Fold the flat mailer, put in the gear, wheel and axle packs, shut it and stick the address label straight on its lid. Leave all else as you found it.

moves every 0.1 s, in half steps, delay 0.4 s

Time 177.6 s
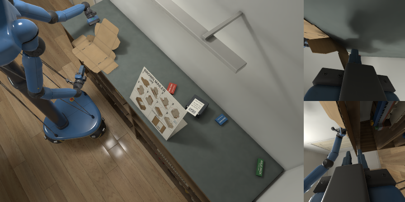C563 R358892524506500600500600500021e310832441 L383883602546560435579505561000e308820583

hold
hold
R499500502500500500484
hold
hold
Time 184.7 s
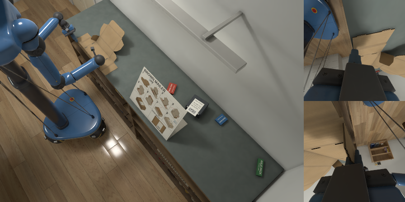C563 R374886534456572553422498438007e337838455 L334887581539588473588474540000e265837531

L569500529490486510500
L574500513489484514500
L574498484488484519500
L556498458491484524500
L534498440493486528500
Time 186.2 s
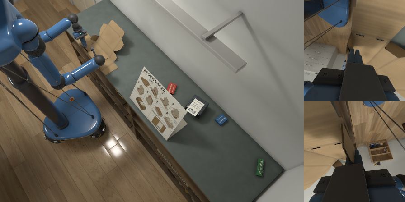C563 R374886534456572553422498437007e337838455 L357876564524590464578504563005e276838544

hold
hold
hold
hold
L510530485500500500496
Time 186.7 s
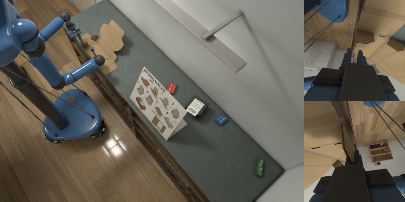C563 R374886534456572553422498437007e337838455 L351872563530588463578500562022e270838540

L521558471500500500494
L521558471
L516544480
L509526489
hold
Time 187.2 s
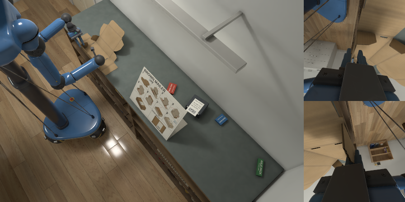C563 R374886534456572553422498437007e337838455 L354879559529588463578500562022e269838539

L500500500
L500498500500500500484
hold
hold
hold
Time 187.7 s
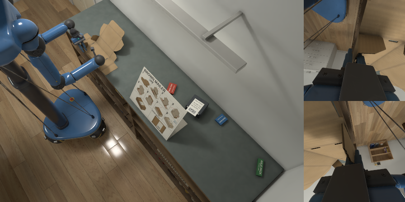C563 R374886534456572553422498437007e337838455 L356885557530588463578500562016e269838539

R500502503500502500511
hold
hold
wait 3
R504494495502500501500
R521470471503500502500
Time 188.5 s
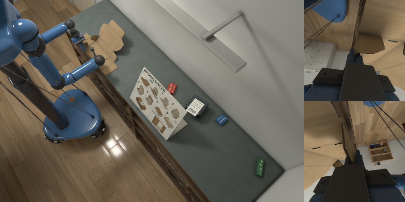C563 R374886534456572553422498438018e337838455 L356885557530588463578500562007e269838539

R541446448506500502495
R557446451
R572456467500500497488
R587468490495500493500
R599480507491500493486
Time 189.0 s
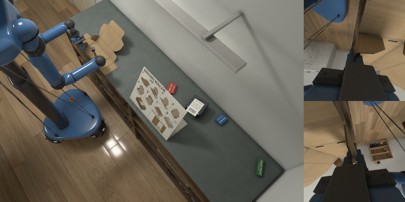C563 R379880528455570555422499438018e336838455 L356885557530588463578500562007e269838539

R601492524491500495500
R598500537495500496500
R592504545
R590510548
R580524550 L499490502495500496500
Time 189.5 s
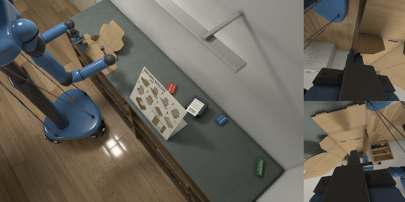C563 R403872526458574552421500438000e355836463 L356885557530588463578500562007e269838539

R562540554501500498500 L496480505491500493500
R526556548510500500500 L496478505489500491500
R491562537519500502500 L495480503489500491500
R464542510 L496486502492500494500
R450514483504500498500 L498496499
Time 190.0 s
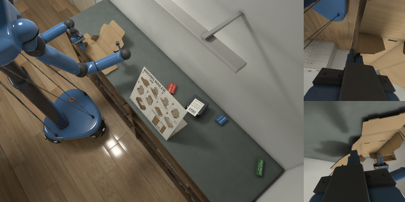C563 R426878540458575552422500438000e378827475 L356882557532586460578500562007e269838539

R455502477504498488500 L501508496505500504500
R466500481506494477500 L502518494509500507500
R474498485505492468500 L504522495511500509500
R478494485502492466500 L505520497509500507500
R473486489501492463500 L503512500506500505500
